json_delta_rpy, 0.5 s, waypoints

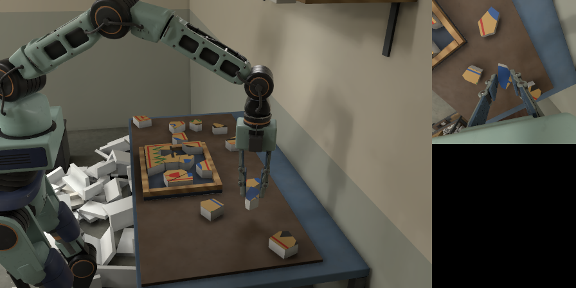R 604 -266 106, 0 0 -100, 95 -31 0, 34. Base. Camera 320 -1149 683, 18 88 -44, 98 -20 1

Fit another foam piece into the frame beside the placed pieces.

{"arm": {"position": {"x": -48.2, "y": 88.3, "z": 15.4}, "rotation": {"roll": 0.1, "pitch": 0.6, "yaw": -47.3}, "grip": 0.22}, "base": {"forward": 0.0, "left": 0.1, "turn_left": 0.0}}
